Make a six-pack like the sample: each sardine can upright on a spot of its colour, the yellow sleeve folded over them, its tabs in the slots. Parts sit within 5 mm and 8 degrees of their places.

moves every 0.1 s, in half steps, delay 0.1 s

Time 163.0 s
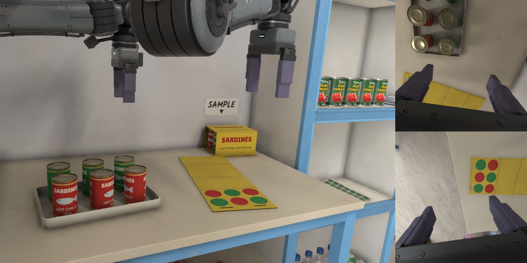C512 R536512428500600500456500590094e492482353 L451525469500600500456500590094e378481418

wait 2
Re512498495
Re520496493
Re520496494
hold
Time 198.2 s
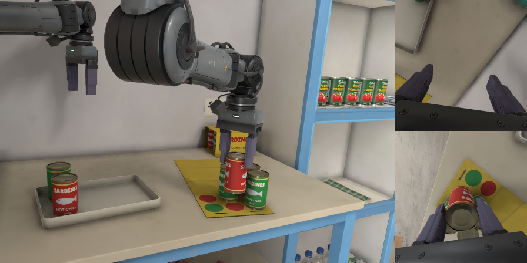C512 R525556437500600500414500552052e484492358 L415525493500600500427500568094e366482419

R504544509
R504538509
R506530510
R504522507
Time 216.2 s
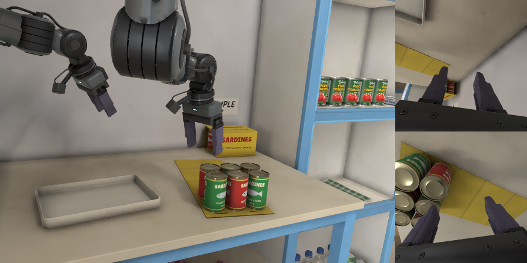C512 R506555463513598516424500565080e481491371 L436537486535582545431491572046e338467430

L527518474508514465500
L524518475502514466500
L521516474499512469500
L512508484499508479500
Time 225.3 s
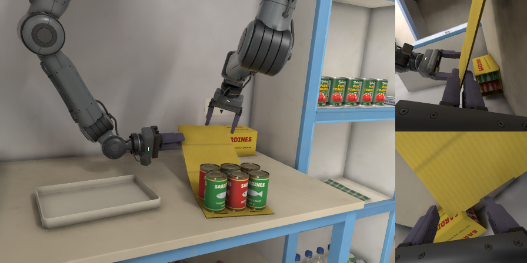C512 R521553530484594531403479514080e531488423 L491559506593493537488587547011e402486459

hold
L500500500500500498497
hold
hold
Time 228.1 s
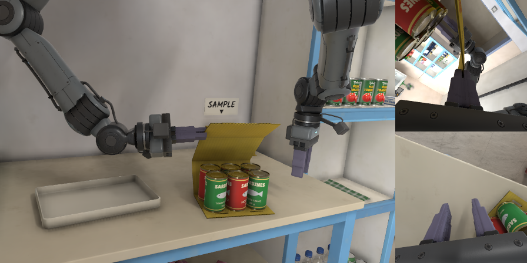C512 R571566455500600500447500415038e551469381 L506540442599493511488413547002e390480454

L513532447564502515500
L511534453564502515500
L509536461564502515500
L508536467566502516500
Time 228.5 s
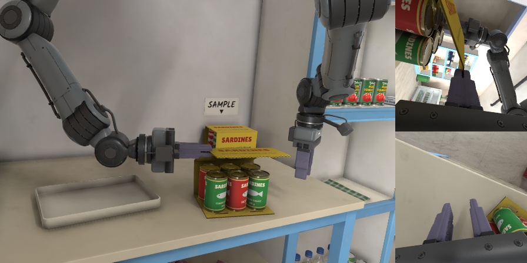C512 R571566454500600500448500415032e553467380 L509547430600500509500400501002e397483451

L506534475564502515500
L504532482564502517500
L503530488564502517500
L502528492564502517500
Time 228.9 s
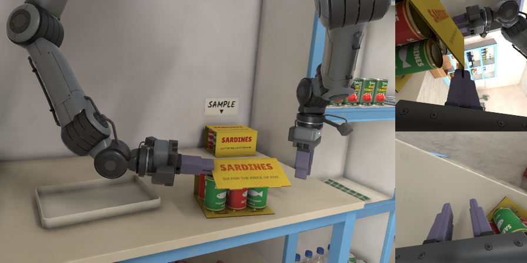C512 R571566454500600500448500415032e553467380 L511554425599507511511412454002e404485448

L501528496564502517500
L500526500564502517500
L499522504562502517500
L499520506560502516500
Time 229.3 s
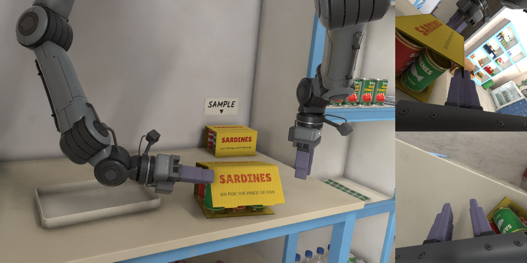C512 R571566454500600500448500415032e553467380 L511560425598512516520446419002e410486446

L499520506556502515500
L499518506548500514500
L499514506540500512500
L499514506538502511500
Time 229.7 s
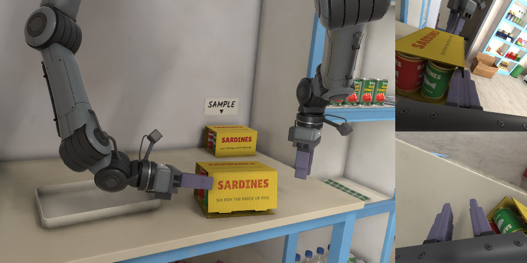C512 R571566454500600500448500415032e552467380 L510564427597515521524483404002e417487443

L499512504529502509500
hold
hold
hold
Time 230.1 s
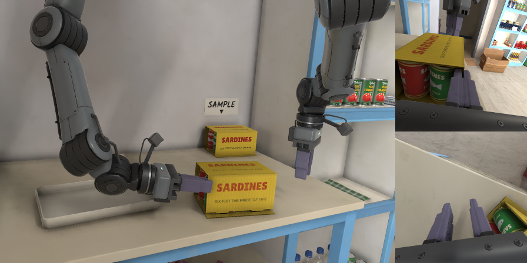C512 R571566454500600500448500415032e552467380 L510566428596515523523500403002e421487441

L500502500501500502500
L500506502503500503500
hold
L500502500501500502500
hold
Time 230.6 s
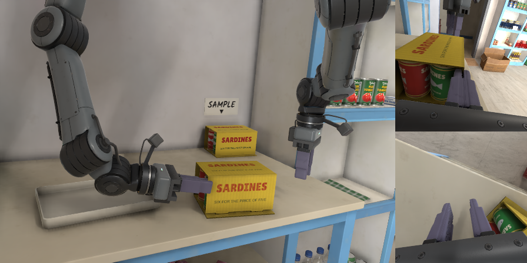C512 R571566454500600500448500415032e552467380 L510566428596515523523501403002e421487440

hold
L500502500501500504500
hold
L500502500501500502500
hold
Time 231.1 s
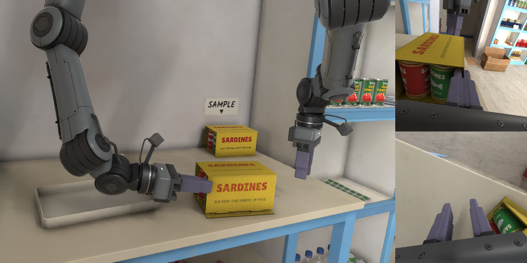C512 R571566454500600500448500415032e552467380 L510566428596516524524502403002e421487441

hold
L500504500
L500508500501498502500
L500512500
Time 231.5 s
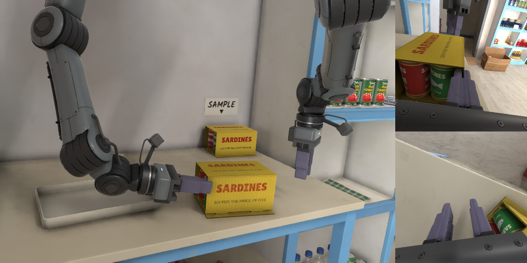C512 R571566454500600500448500415032e552467380 L510567428596516524524502403002e421487440

L500512498
L500510500
hold
L500506500
L500502500
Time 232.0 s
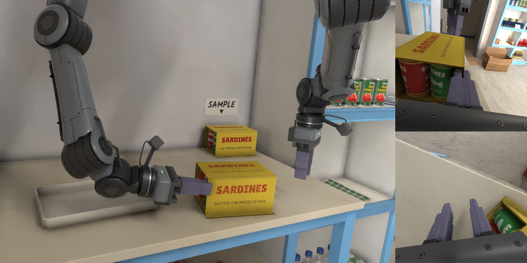C512 R571566454500600500448500415032e553467380 L510567428596515525525503403002e424486438

hold
hold
L500502500498500501510
hold
hold
